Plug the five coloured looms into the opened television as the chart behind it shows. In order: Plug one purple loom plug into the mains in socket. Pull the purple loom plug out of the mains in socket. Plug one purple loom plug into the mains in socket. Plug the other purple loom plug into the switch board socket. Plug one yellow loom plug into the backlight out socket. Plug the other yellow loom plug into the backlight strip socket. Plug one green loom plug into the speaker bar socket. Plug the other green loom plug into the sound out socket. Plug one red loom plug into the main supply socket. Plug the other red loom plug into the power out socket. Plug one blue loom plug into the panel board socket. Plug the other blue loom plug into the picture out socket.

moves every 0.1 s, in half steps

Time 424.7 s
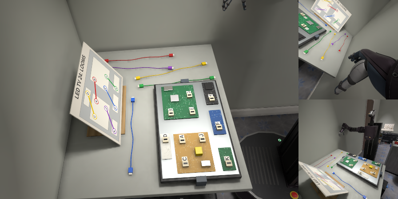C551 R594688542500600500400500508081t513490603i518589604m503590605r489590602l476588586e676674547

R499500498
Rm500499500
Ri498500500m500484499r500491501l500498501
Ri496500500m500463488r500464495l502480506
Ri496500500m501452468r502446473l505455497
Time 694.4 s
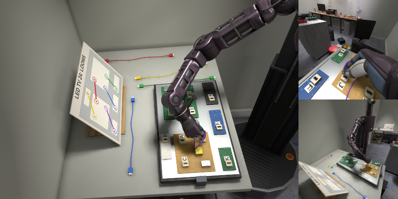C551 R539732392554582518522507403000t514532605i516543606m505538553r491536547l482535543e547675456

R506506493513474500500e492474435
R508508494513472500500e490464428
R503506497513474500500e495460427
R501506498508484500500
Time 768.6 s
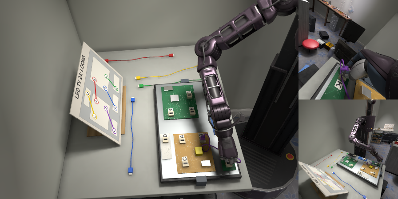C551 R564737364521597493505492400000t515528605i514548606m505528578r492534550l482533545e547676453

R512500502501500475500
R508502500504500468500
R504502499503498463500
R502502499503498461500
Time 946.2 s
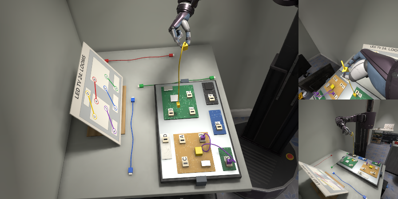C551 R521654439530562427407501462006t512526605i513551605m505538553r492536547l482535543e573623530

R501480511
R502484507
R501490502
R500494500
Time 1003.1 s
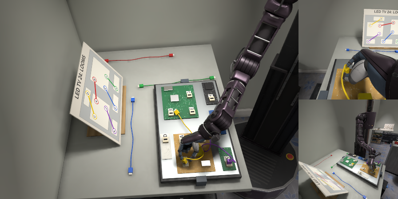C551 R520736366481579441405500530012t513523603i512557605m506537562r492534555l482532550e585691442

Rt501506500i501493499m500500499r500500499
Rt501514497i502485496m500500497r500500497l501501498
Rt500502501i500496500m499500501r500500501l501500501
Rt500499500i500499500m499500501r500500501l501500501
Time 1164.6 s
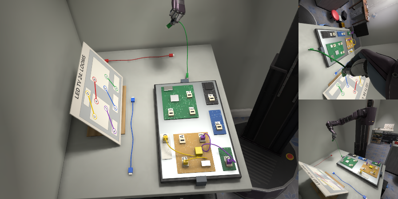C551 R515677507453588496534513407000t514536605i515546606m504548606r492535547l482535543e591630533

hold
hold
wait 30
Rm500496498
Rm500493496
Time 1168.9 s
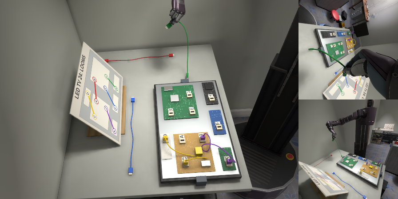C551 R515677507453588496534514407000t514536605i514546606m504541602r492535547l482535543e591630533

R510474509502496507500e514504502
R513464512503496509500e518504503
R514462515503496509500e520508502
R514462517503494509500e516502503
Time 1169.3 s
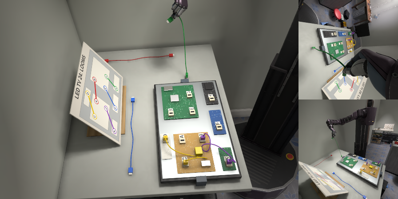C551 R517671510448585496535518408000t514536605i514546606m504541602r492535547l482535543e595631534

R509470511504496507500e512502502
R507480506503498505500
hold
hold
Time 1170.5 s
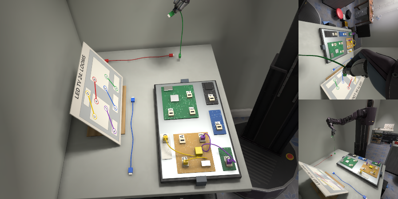C551 R519666512445583496536520409000t514536605i514546606m504541602r492535547l482535543e597631534

hold
hold
hold
hold
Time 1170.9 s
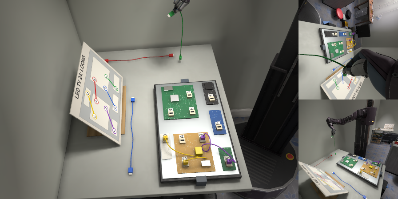C551 R519666512445583496536520409000t514536605i514546606m504541602r492535547l482535543e597631534

hold
hold
hold
hold
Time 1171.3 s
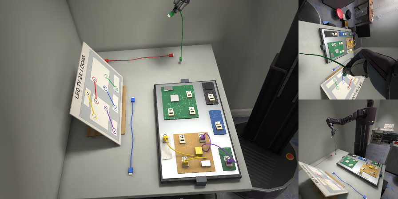C551 R519666512445583496536520409000t514536605i514546606m504541602r492535547l482535543e597631534

hold
hold
hold
hold
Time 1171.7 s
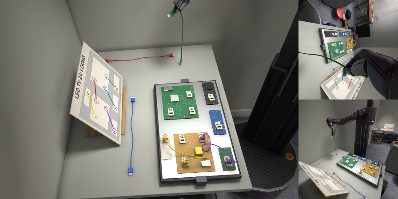C551 R519666512445583496536520409000t514536605i514546606m504541602r492535547l482535543e597631534

hold
hold
hold
hold
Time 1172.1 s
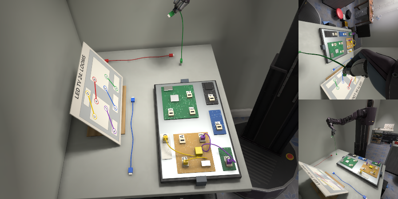C551 R519666512445583497536520409000t514536605i514546606m504541602r492535547l482535543e597631534

hold
hold
hold
hold
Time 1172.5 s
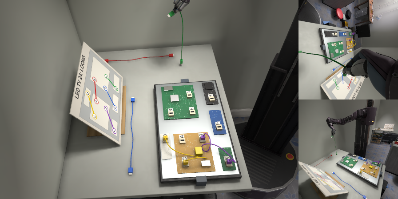C551 R519666512445583496536520409000t514536605i514546606m504541602r492535547l482535543e597631534

hold
hold
hold
hold
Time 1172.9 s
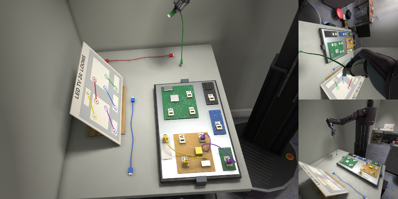C551 R519666512445583497536520409000t514536605i514546606m504541602r492535547l482535543e597631534

hold
hold
hold
hold
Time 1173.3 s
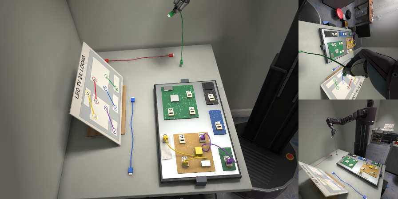C551 R519666512445583496536520409000t514536605i514546606m504541602r492535547l482535543e597631534

hold
hold
hold
R503500497498500501500
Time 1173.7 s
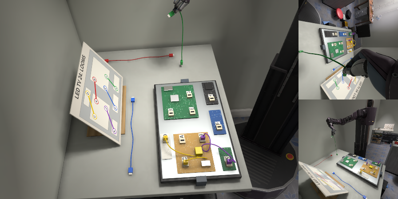C551 R519666512445583497536520409000t514536605i514546606m504541602r492535547l482535543e597631534

R507502496494500500500
R514506496485498500500e509508498
R519510493477498499500e515510498
R524514489468498501500e520514498
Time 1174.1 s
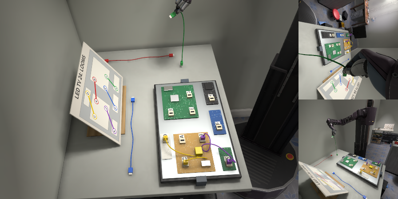C551 R521668512445582488537512408000t514536605i514546606m504541602r492535547l482535543e600633534

R530518484463498499500e522516496
R535520475457498497500e520514498
R536522469454500494500e520518496
R536522458455502491500e520528489
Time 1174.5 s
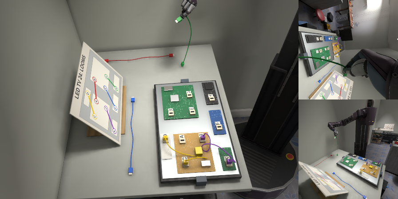C551 R528672507446576464538483409000t514536605i514546606m504541602r492535547l482535543e605636533

R536524450456506487500e524538484
R535528440462510482500
R535530433467514478500
R533530431475518472500
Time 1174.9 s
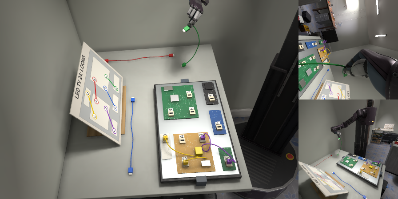C551 R535677495452570447528454415000t514536605i514546606m504541602r492535547l482535543e611644530

R533532433481520467500
R528532433488522463500e534520485
R525532439494522458500e529526481
R521528446496520457500e522522484
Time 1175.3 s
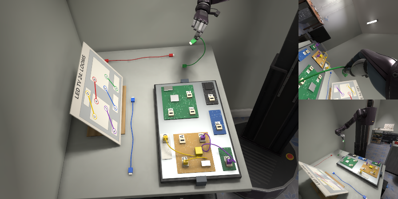C551 R541684482463576446501443418000t514536605i514546606m504541602r492535547l482535543e619649526

R517526451497518455500e511508493
R514524452499518456500
R515526457499518456500
R514526460497518455500
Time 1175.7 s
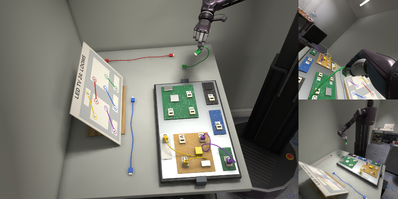C551 R545690473481584449472446421000t514536605i514546606m504541602r492535547l482535543e620649526

R513528464497518455500
R513530464497518455500
R513532464497518455500
R513532464495518455500
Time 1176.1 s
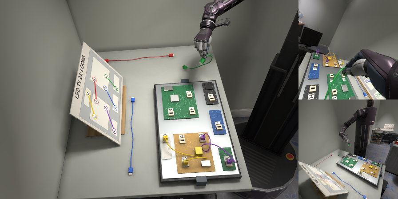C551 R548696466502585448446457427000t514536605i514546606m504541602r492535547l482535543e615646529

R513536462497520455500m500498499
R515540463501520456500m500497498
R517544459504520457500m500496498
R517548457508520461500
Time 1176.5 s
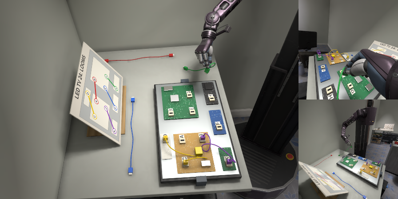C551 R552705459521581446426477437000t514536605i514546606m503539601r492535547l482535543e606643530

R518554455513522464500
R518560455516522467500
R517560459519520472500
R514560467521516479500e359470453
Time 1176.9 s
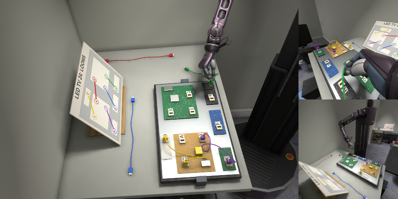C551 R556717450533580450415502448000t514536605i514546606m503538601r492535547l482535543e582636528

R511556476521512485500
R508548486517510493500
R507534492509506497500
R506522495
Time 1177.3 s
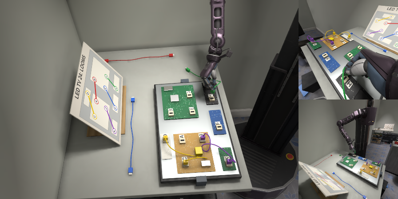C551 R558727447535583456412513455000t514536605i514546606m503538601r492535547l482535543e568637519

R503514497
hold
hold
hold
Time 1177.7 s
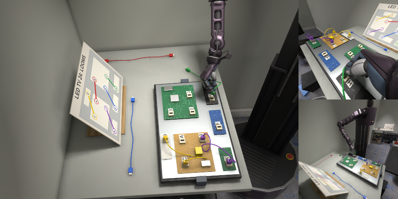C551 R558729447535583456412514455000t514536605i514546606m503538601r492535547l482535543e569639519

hold
hold
R501502498500490500500
R499504498499480498500
R497504497497474497500
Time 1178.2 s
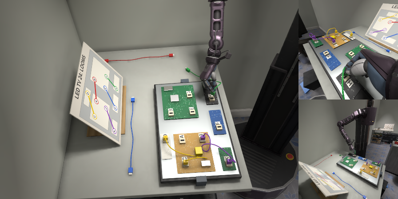C551 R558729447538582459415514449000t514536605i514546606m503538601r492535547l482535543e569639519

R497504497495470496500
R497504497495468496500
R498504499495466496500
R499504498495464496500
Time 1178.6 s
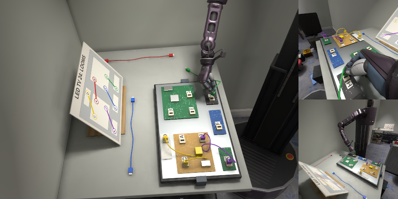C551 R557730447549580465429514431000t514536605i514546606m503538601r492535547l482535543e571643518

R499506498495464496500e507530483
R495506494495464496500
R497506495495464496500
R499506496495464496500
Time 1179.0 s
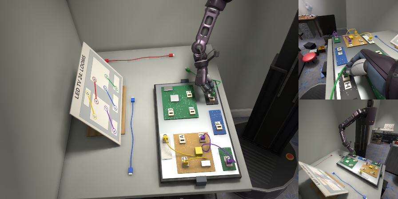C551 R557731447559577476450512414000t514536605i514546606m503538601r492535547l482535543e571648514

R499506498495466496500
R499506498495468496500
R499504496495470496500
R500504494495470496500
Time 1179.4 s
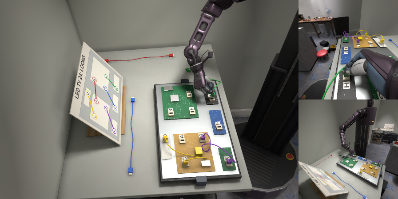C551 R557732447565575488471509405000t514536605i514546606m503538601r492535547l482535543e567652507

R499504496496476499500
R501502496498486499500
R502500499
hold
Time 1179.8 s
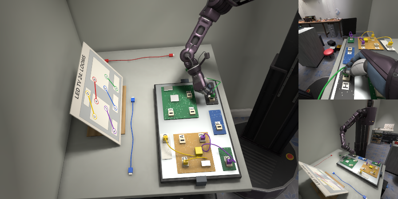C551 R557733447567574494483508402000t514536605i514546606m503538601r492535547l482535543e566654503

hold
hold
R499502498
R499504498
R499508498
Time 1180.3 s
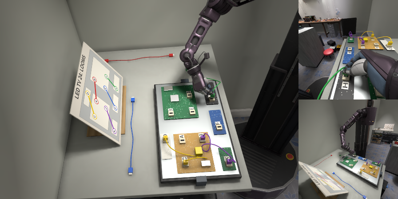C551 R556733447567574494482508402000t514536605i514546606m503538601r492535547l482535543e566655503

R499510498
R499508498
R501504498
hold
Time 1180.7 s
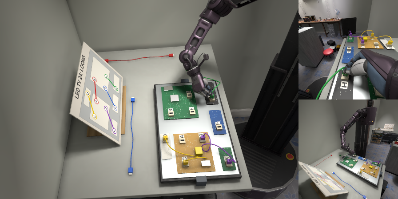C551 R556735447567574494482508402000t514536605i514546606m503538601r492535547l482535543e566656502

R502502499
hold
hold
hold
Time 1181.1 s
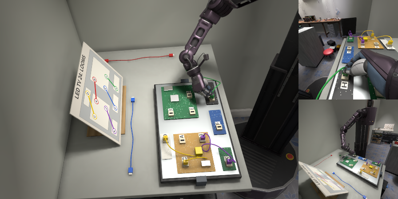C551 R556735447567574494482508402000t514536605i515546606m503538601r492535547l482535543e566656502

R502502501502494501500
R502502499502488501500
R501502498500482500500
R501502498500480500500
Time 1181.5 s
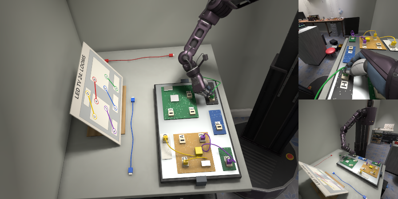C551 R556735447567574499490508401000t514536605i515546606m503538601r492535547l482535543e564656500

R501500496500478500500
R503500497502478501500
R502502499502478501500
R502502499500478500500
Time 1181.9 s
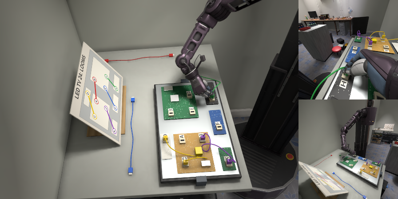C551 R556735447567574509505508400000t514536605i515546606m503538601r492535547l482535543e562657495

R502500499500480500500
R502500499500484500500
hold
hold
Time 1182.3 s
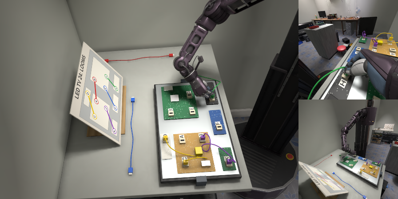C551 R556735447566574516515507401000t514536605i515546606m503538601r492535547l482535543e560658492

hold
hold
hold
R501496496501500504500
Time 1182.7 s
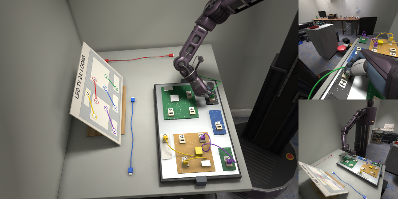C551 R556735447566574516515507401000t514536605i515546606m503538601r492535547l482535543e560658492

R504494495497498510500
R507492496498498514500
R511494499499498518500
R510496501499498518500
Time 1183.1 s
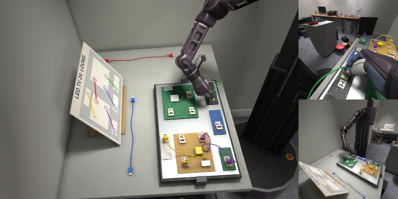C551 R557734447557581516516508402000t514536605i514546606m503538601r492535547l482535543e560654498

R511498499499500518500
R511498499499500518500
R511498499500498521500
R511498499500498521500
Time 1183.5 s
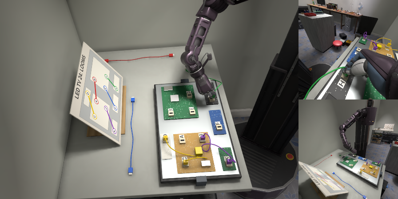C551 R558734447547587516516509402000t514536605i514546606m503538601r492535547l482535543e560650502

R511498499499498518500
hold
hold
hold
hold
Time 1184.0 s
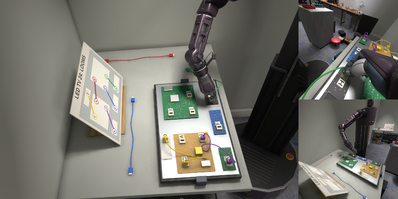C551 R559734447539591516516510402000t514536605i514546606m503538601r492535547l482535543e560648504

hold
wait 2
R502500499501500502500
Re505504504
R502500501
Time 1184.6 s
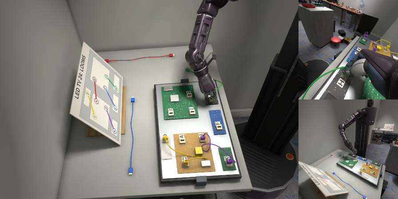C551 R559734447538591516516511402000t514536605i514546606m503538601r492535547l482535543e560648505

hold
hold
hold
R499500498
R498500499
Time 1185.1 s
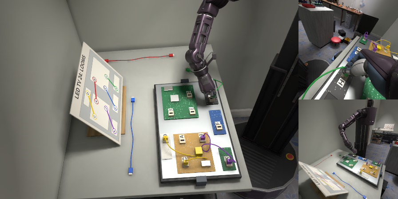C551 R559734447538591516516511402000t514536605i514546606m503538601r492535547l482535543e561648505

R500502500
R500502500
R501502498
R501502498
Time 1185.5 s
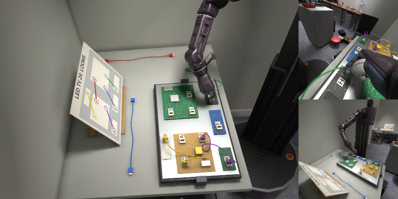C551 R559734447538591516516511402000t514536605i514546606m503538601r492535547l482535543e561649505

hold
R501502498
R501502496
R502502494
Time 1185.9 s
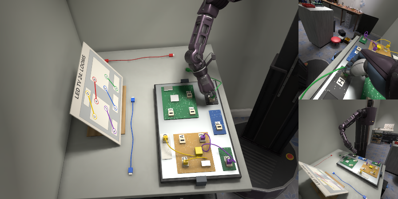C551 R559735447538591516516510402000t514536605i514546606m503538601r492535547l482535543e561649504

hold
R501500496
R501500496
hold
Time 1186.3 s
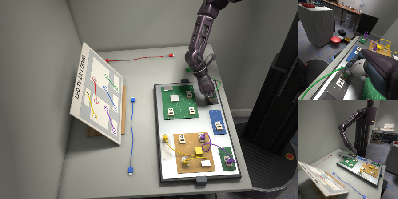C551 R559735447538591516516511402000t514536605i514546606m503538601r492535547l482535543e561649504

R501500496
hold
hold
hold
hold
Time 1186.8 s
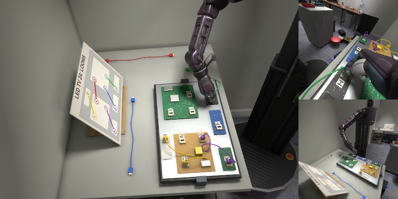C551 R559735446538591516516511402000t514536605i514546606m503538601r492535547l482535543e561649504

R501500498502502492500
R501500498503502484500
R499500496501502482500
R497502497503502484500
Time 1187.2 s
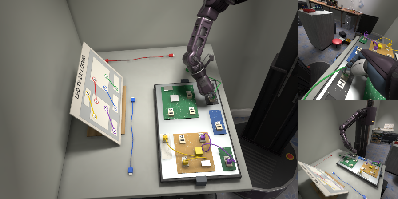C551 R559735446546587516515510402000t514536605i514546606m503538601r492535547l482535543e561652501

R496502499502500486500
R496502499502502486500
R494502500500506485500
R493502502500508485500
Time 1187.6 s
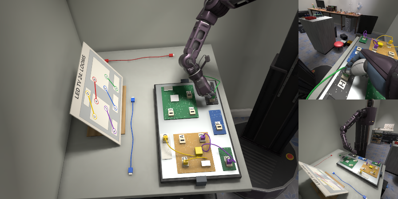C551 R558735446556582516514510402000t514536605i514546606m503537600r492535547l482535543e561654498

R496502501498506491500
hold
hold
hold
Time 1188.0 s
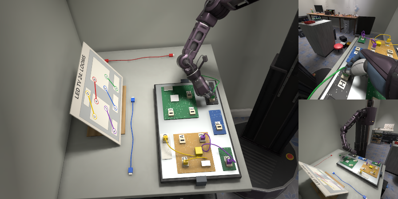C551 R557735446559579514512508401000t514536605i515546606m503537600r492535547l482535543e561656497

hold
R500502500501502496500
R498502501503504490500
R498502501502506488500
R498502501501506490500
